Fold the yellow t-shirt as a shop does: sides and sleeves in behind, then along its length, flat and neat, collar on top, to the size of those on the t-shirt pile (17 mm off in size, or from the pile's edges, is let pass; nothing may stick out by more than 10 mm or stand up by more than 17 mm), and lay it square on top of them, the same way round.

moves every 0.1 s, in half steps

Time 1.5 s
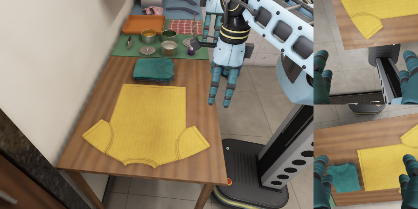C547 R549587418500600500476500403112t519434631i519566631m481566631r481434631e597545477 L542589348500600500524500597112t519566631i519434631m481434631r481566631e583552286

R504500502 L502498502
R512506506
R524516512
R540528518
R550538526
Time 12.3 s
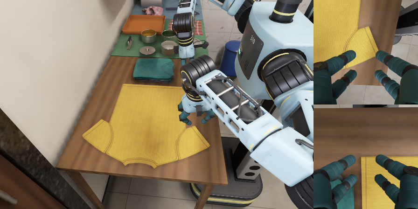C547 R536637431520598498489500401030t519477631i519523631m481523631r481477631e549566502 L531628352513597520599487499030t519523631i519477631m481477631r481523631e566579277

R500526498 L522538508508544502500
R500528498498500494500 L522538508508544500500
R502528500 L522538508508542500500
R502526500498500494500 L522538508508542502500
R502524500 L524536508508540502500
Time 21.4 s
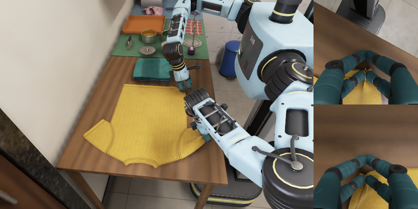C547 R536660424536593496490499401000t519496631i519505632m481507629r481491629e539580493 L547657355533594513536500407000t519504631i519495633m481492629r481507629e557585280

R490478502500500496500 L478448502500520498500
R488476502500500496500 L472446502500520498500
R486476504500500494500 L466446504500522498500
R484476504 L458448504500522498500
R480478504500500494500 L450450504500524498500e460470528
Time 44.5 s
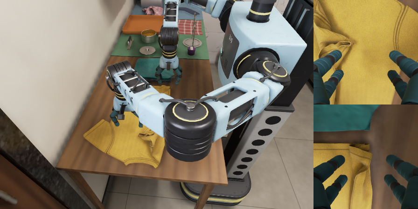C547 R513650429501600500599499489063t519460631i519539631m481540631r481460631e527573500 L472646364500600500400500508069t519542631i519457631m481456631r481544631e515577302

R502548494 L504502498500488500500t500488500i500512500m500511500r500489500
R502546494 L504502498500486500500t500488500i500512500m500511500r500489500
R504542496500500500500 L504502500500484500500t500488500i500512500m500512500r500488500
R502534496 L504502500500484500500t500495500i500511500m500512500r500488500
R498526498 L504502498500484500500t500495500i500505500m500505500r500494500
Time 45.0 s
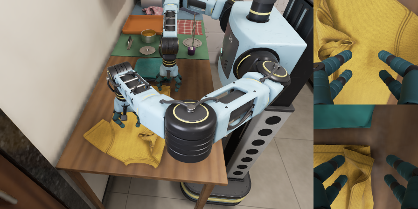C547 R513660427500600500599500489063t519460631i519540631m481540631r481460631e524578498 L473647364500600500400500497037t519526631i519473631m481471632r481529632e515578302

R494520502 L504502498500482500500t500497500i500504500m500506500r500494500
R490512502 L504502498500482500500t500495499i500505498m500505498r500495498
R486504502 L504502498500482500500t500490498i500515496m500515496r500485496
R482498502 L504502498500480500500t500499500i500501500m500502500r500499500
R478496504 L504502498500480500500t500502501
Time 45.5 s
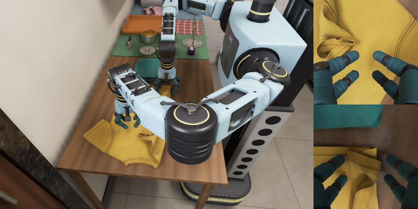C547 R510663427500600500599500489063t519460631i519540631m481540631r481460631e524580497 L473648363500600500401500483018t519518630i519483629m481482629r481517629e516578301

R478494504 L504502500500480500500t500505501
R478492504e500492500 L504502500498478500500
R480490504e498490494 L504504498498478500500r500501500
R480490504 L504504498500478500500
R480490504 L504504498500476502500
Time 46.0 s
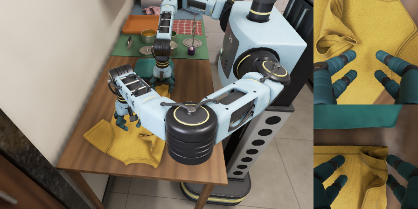C547 R505661428500600500599500489063t519460631i519540631m481540631r481460631e524578497 L473649363501600500406500467029t519523631i519477631m481478631r481523631e516578301

R478492504 L506502498500476502500
R478492506 L506502498500476500500
R476492506 L504504498500476500500
R476494506 L504504498500476500500
R476494506 L504504496500474500500e502496498
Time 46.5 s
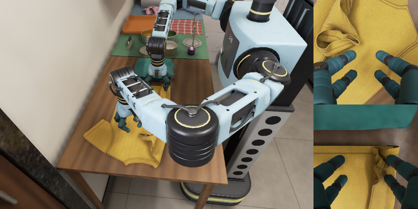C547 R499659429500600500599500489063t519460631i519540631m481540631r481460631e524578497 L474650362500600500413500450029t519523631i519477631m481478631r481523631e516579301

R476496506 L504504496500474500500
R476498506 L504502498500474500500
R476502508 L506504498500476500500
R476504508 L506504498500476500500
R476504508 L506504498500476500500
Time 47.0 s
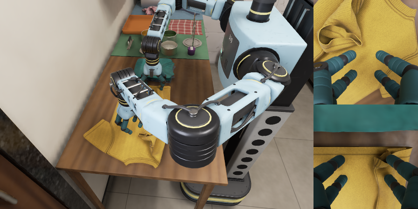C547 R494660431501600500599499489063t519460631i519540631m481540631r481460631e523579496 L475651362500600500425500434029t519523631i519477631m481478631r481523631e517579300

R476506508 L504502498500474500500
R476508508 L504502498500474500500
R478508506 L504504498500476500500
R478508506 L504504498500476500500
R478508506 L504504498500476500500
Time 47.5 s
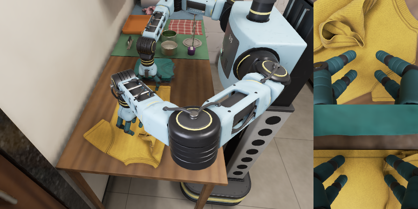C547 R488661432501600500599499489063t519460631i519540631m481540631r481460631e523581495 L475652361500600500438500421029t519523631i519477631m481478631r481523631e517579299

R478506506 L506504498500476500500
R478504506 L506502498500476500500
R478502506 L504502498500478500500
R480502506 L504502498500478500500e500498500
R478500506 L504504498500478500500
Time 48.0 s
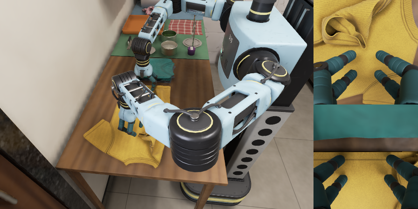C547 R483662433501600500599499489063t519460631i519540631m481540631r481460631e522582494 L476653360500600500453500412029t519523631i519477631m481478631r481523631e518580299

R478500504 L504502498500478500500
R478498504e494498488 L504502498500480500500
R480496504 L504502498500480500500
R482490504 L504502498500482500500
R484486504 L504502498500482500500
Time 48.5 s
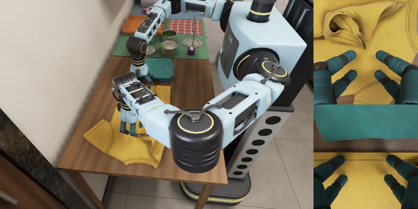C547 R478662434500600500599500489063t519460631i519540631m481540631r481460631e521582492 L476653360500600500468500405029t519523631i519477631m481478631r481523631e518580298

R486480504 L504502500500482500500
R488474502 L504502500500484500500
R492466502 L504502500500484500500
R494458500 L504502498500486500500e498492504
R496452500 L504502498500486500500
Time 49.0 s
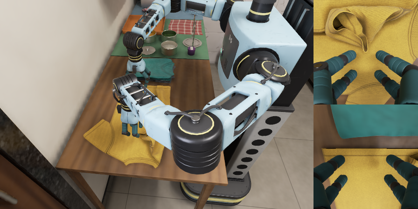C547 R475656434500600500599500489063t519460631i519540631m481540631r481460631e521580492 L476654359501600500480501402029t519523631i519477631m481478631r481523631e518580298

R498450498 L504500500498486500500
R500454498 L504500500498488500500
R500466500e500482496 L504500500500490500500
R502478500
L502500500500496500500
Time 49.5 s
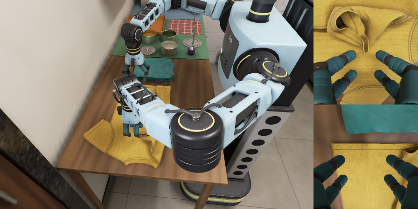C547 R474647434500600500599500489063t519460631i519540631m481540631r481460631e521576492 L477655359501600500488500401029t519523631i519477631m481478631r481523631e518579298

L502500500
hold
hold
L502502500t500498499i500504499m500504499r500496499
L502508500t500493498i500511497m500512497r500489497
L502514500t500497500i500505499m500505499r500495499
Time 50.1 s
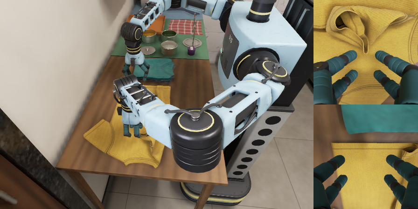C547 R474647434500600500599500489063t519460631i519540631m481540631r481460631e521575492 L477655359501600500489500401024t519521630i519480630m481481631r481520630e518579298

L502518502t500493498i500511496m500512496r500489496
L504520502t500503502i500495502m500494502r500505502
L504520502t500503501m500494502
L504520500
L502518500i500496501r500504501
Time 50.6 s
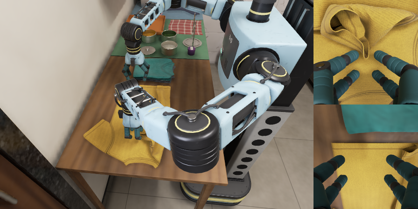C547 R474647434500600500599500489063t519460631i519540631m481540631r481460631e521576492 L477660359501600500489500401024t519521631i519481631m481481631r481520631e518581299

L502516500m500498500
L502514502
hold
hold
L502500500
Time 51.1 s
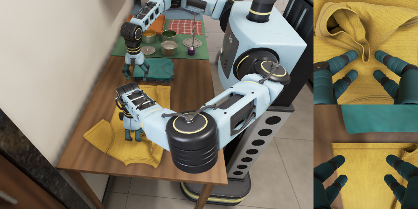C547 R474647434500600500599500489063t519460631i519540631m481540631r481460631e521576492 L477663359501600500489500401026t519521631i519479631m481479631r481521631e517582299

Lt500495500i500505500m500505500r500495500
hold
Lt500495500i500505500m500505500r500495500
Lt500495500i500505500m500505500r500495500
Lt500495500i500505500m500505500r500495500
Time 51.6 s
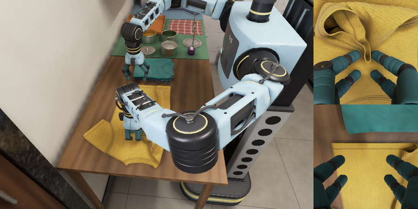C547 R474647434500600500599500489063t519460631i519540631m481540631r481460631e521576492 L477663359501600500489500401013t519515631i519485631m481485631r481515631e517582299

Lt500495500i500505500m500505500r500495500
Lt500495500i500505500m500505500r500495500
Lt500495500i500505500m500505500r500495500
Lt500495500i500505500m500505500r500495500
Lt500495500i500505500m500505500r500495500
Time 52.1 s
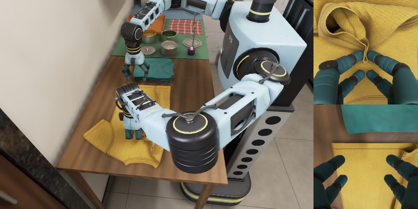C547 R474647434500600500599500489063t519460631i519540631m481540631r481460631e521576492 L477663359501600500489500401001t519508631i519491632m481492631r481508631e517582299

Lt500495500i500506500m500505500r500495500
Lt500494499i500507499m500505500r500495500
Lt500493499i500506499m500506500r500494500
Lt500496498i500506498m500503499r500497499
Lt500485493i500522489m500519490r500481490
Lt500475485i500536476m500533477r500467477
Lt500469479i500544465m500540467r500460467
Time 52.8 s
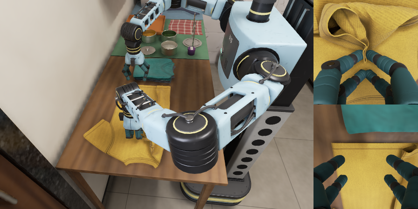C547 R474647434500600500599500489063t519460631i519540631m481540631r481460631e521576492 L477663359501600500489500401000t519507633i519491633m481495632r481505632e517582299

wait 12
L502496500500498502500
L502492500500496502500
L502486500502492502500
L502482498502488502500
L502478498500484500500
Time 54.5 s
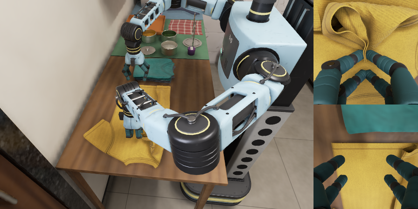C547 R474647434500600500599500489063t519460631i519540631m481540631r481460631e521576492 L477661359500600501493501400000t519506632i519491633m481495632r481505632e518582298

L502474498500480500500
L502472498498476498500
L500472498496472496500
L500474498494470494500
L498476500492470492500
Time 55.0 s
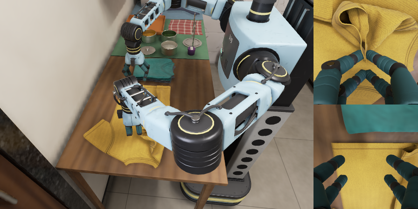C547 R474647434500600500599500489063t519460631i519540631m481540631r481460631e521576492 L477655358502600499512499401000t518506632i519491633m481495632r481505632e518580298

L498476500490468490500
L498478498488468490500
L498480500486468488500
L496484500484466488500
L494488500484466488500
